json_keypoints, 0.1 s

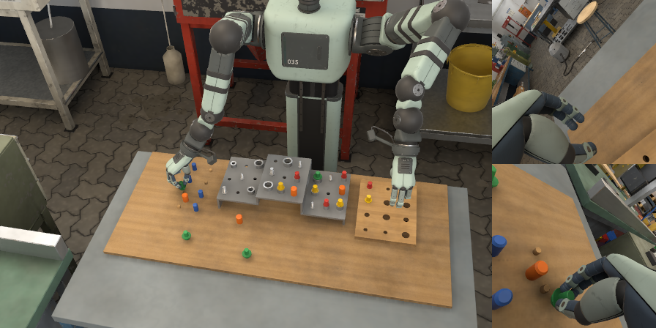R 482 -332 893, 0 0 -100, 58 -82 0, 6, tips 13 29 105, 20 48 105, 5 48 106, -8 34 52. L 572 302 1053, 0 -1 -100, -100 -9 0, 26, tips 12 -19 104, 20 -58 105, 5 -59 105, -8 -34 55. Base. Camera 1514 213 2103, -67 -21 -71, -23 97 -7
{"right": {"points": [482.0, -331.7, 1012.7, 474.3, -320.9, 892.7, 489.3, -342.2, 892.7], "thumb": [12.9, 29.0, 104.6], "index": [19.9, 47.7, 105.4], "middle": [5.4, 47.6, 105.7], "ring": [-8.4, 33.5, 52.1]}, "left": {"points": [572.5, 302.5, 1172.7, 549.4, 299.7, 1052.7, 595.6, 303.8, 1052.6], "thumb": [12.5, -19.5, 104.5], "index": [19.9, -58.4, 105.5], "middle": [5.0, -58.5, 104.9], "ring": [-8.2, -34.0, 55.3]}, "base": [0.0, 0.0, 0.000]}

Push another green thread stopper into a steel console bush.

{"right": {"points": [478.0, -322.1, 1042.1, 471.7, -313.9, 922.2, 483.5, -330.0, 922.1], "thumb": [13.5, 37.7, 102.1], "index": [19.0, 43.6, 103.9], "middle": [5.2, 43.0, 103.9], "ring": [-8.4, 33.5, 51.6]}, "left": {"points": [572.3, 302.4, 1172.8, 549.1, 299.6, 1052.8, 595.4, 303.7, 1052.8], "thumb": [12.6, -19.5, 104.5], "index": [19.9, -59.0, 105.4], "middle": [5.0, -57.9, 104.9], "ring": [-8.2, -34.0, 55.4]}, "base": [-0.1, 0.0, 0.000]}
